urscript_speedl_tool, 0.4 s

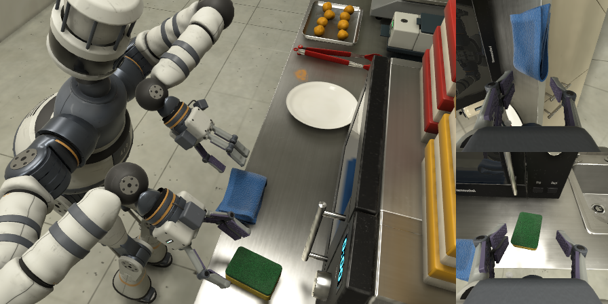R 3 632 309, 73 63 -24, -30 -2 -95, 90. L 2 660 560, 71 67 -23, -64 74 21, 69. Camera 711, 0 75 66, 100 0 0

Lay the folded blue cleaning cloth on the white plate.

speedl(in_tool([0.000, 0.000, 0.000, 0.00, 0.00, 0.00]), a=5) # right
rq_move(64) # right
speedl(in_tool([0.173, 0.044, 0.041, 0.26, -0.01, 0.00]), a=5) # left
rq_move(116) # left
